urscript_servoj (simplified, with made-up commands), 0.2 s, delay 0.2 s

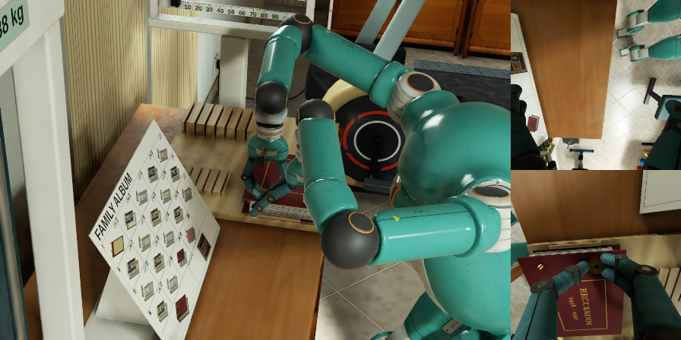R joints 119 71 -81 121 102 -84 94, 427 -152 77, 0 0 -100, 95 -31 0, 16, tips 0 -18 144, 12 15 145, -12 15 145. L joints 116 55 -60 120 107 -100 77, 381 69 149, 1 -1 -100, -96 29 -1, 126, tips 0 100 127, 12 -101 130, -12 -100 130. Torso joints 395. Base. Camera 691 1389 1104, -13 -84 -53, -99 12 5
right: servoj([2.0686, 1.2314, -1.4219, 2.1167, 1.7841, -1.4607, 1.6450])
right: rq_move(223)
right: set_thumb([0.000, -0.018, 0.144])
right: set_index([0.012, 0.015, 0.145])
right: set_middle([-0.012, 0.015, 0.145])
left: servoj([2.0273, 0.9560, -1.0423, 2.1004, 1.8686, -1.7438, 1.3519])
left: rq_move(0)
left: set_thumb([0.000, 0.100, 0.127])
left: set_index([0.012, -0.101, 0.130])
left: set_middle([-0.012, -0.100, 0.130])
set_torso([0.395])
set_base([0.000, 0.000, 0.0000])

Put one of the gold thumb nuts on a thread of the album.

right: servoj([2.1142, 1.2353, -1.4718, 2.1112, 1.8049, -1.4322, 2.5006])
right: rq_move(254)
right: set_thumb([0.000, -0.008, 0.141])
right: set_index([0.012, 0.008, 0.143])
right: set_middle([-0.012, 0.009, 0.144])
left: servoj([2.0339, 0.9578, -1.0382, 2.0991, 1.8728, -1.7479, 1.3529])
left: set_index([0.012, -0.101, 0.129])
left: set_middle([-0.012, -0.101, 0.130])
set_torso([0.393])
set_base([0.000, 0.000, 0.0001])
